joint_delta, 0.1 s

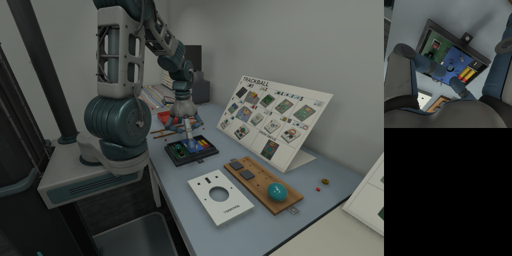R joints 67 -106 9 127 3 45 49, 362 22 872, 0 -4 -100, 98 -20 1, 15, tips 0 -17 128, 124 0 138, 0 17 127, -124 0 138. Torso joints 551. Base. Camera 122 -572 1224, 37 81 -45, 90 -43 -2

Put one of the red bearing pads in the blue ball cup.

R473446544493480461723501t500500500i500500500m500501500r500500500 B500500500
